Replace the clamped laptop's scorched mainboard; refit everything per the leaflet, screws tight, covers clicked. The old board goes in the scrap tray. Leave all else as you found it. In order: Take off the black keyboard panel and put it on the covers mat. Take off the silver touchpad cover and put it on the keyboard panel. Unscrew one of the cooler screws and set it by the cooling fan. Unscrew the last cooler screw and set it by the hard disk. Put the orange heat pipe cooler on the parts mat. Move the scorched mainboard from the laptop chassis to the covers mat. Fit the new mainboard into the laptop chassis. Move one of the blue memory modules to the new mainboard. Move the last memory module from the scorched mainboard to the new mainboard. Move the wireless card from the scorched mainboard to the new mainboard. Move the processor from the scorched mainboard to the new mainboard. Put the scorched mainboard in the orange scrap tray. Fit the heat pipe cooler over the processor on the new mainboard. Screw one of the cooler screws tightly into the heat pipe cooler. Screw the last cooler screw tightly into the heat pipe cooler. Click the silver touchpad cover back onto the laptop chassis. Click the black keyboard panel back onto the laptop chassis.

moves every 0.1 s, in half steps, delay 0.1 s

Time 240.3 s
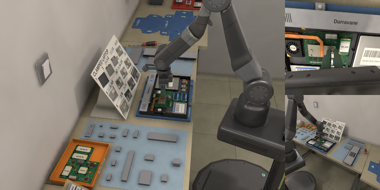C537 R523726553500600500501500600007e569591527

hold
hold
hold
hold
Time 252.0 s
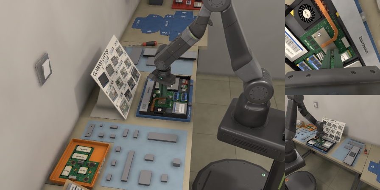C537 R523726553500600500427500569007e569591527

R502500502500612500500
R502500502500590500500
R502500500500546500500
hold
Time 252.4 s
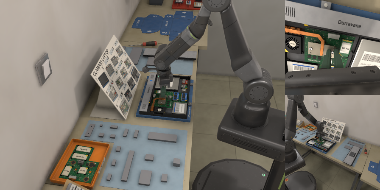C537 R523726553500600499495500600007e569591527

hold
R502500500500500500510
hold
hold
hold
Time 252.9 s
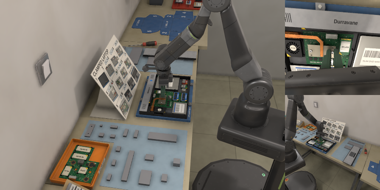C537 R523726553500600499501501600007e569591527

hold
hold
R502498500502492500500
R502496500502458500500
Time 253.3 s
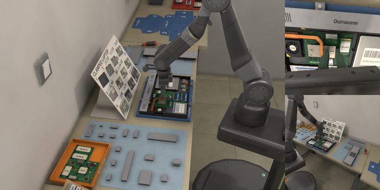C537 R523726553500600500499500600017e569591527

R502496500500422500500
R502496500500404500500
R500496500500400500500
R500498500500398500500
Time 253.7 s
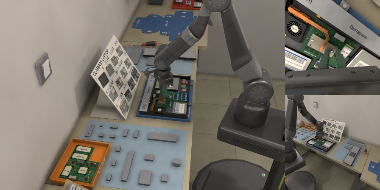C537 R523725553500600500438500579017e569591526

R502498500500400500500
R502498500500400500500
R502498500498400500500
R502500500498400500500
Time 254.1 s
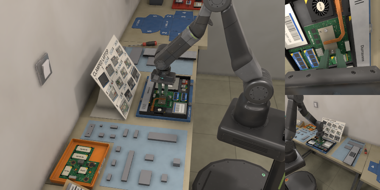C537 R523725553500600500403500524017e569591526

R502500500500400500500
R502498498500400500500
R502498498500400500500
R500498500500400500500
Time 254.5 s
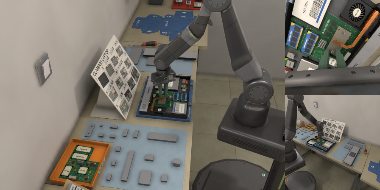C537 R523725553500600500412500452017e569591527

R502500500500398500500
R502500500500398500500
R502500500500400500500
R502500500500400500500
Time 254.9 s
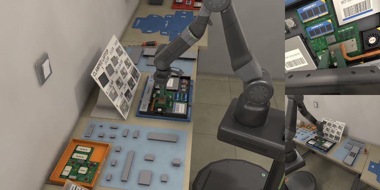C537 R523725553500600500470500405017e569591527

R502500500500406500500
R502502500500442500500
R502502500500480500500
hold
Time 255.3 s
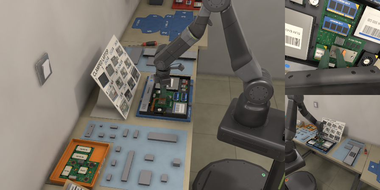C537 R523726553500600500523500403017e569591527

hold
R502500500500500502483
hold
R502498500500500500500
R500498500
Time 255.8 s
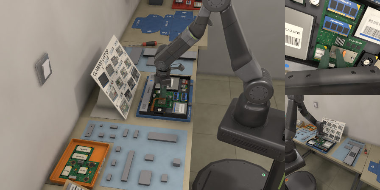C537 R523726553500600500523500403008e569591527

R500498500500506500500
R500498500500538500500
R500498500500570500500
R500498500500586500500
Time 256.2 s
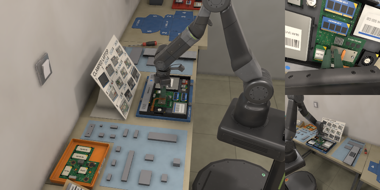C537 R523726553500600500512500401007e569591527

R500498500500590500500
R500498500500590502500
R500498500502584502500
R502498500500552500500
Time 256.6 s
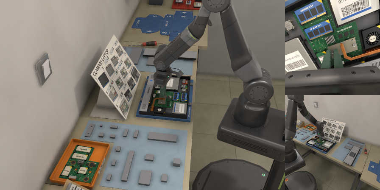C537 R523726553500600500449500414007e569591527

R502498500500520500500
hold
hold
R500498500500500500510
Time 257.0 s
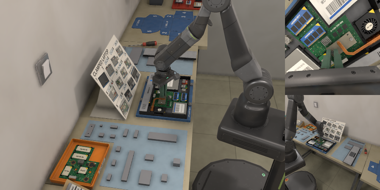C537 R523726553500600500431500428007e569591527

hold
hold
hold
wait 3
R502500500
